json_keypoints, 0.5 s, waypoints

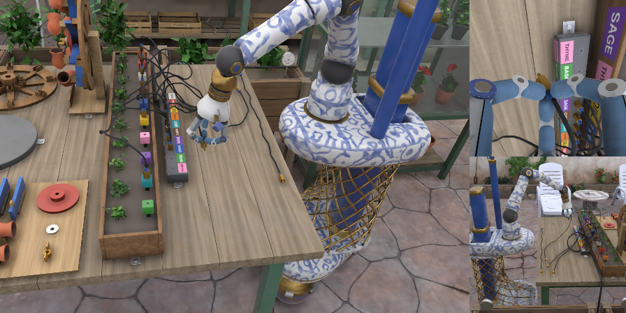R 533 208 121, 23 -2 -97, 79 -57 20, 9, tips 0 -12 130, 11 6 132, -12 5 132. Base. Camera 698 1093 805, -22 -75 -63, -97 21 9
{"arm": {"points": [505.4, 210.5, 237.7, 521.5, 216.2, 118.0, 544.4, 199.5, 123.8], "thumb": [0.0, -11.7, 130.5], "index": [11.2, 5.6, 132.1], "middle": [-12.2, 5.2, 132.3]}, "base": [0.0, 0.0, 0.000]}

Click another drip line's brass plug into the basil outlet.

{"arm": {"points": [570.6, 185.3, 194.3, 597.3, 174.9, 77.3, 615.1, 168.2, 83.7], "thumb": [0.0, -7.7, 128.4], "index": [0.2, 1.5, 124.1], "middle": [-2.0, 0.0, 124.4]}, "base": [-0.1, 0.0, 0.000]}
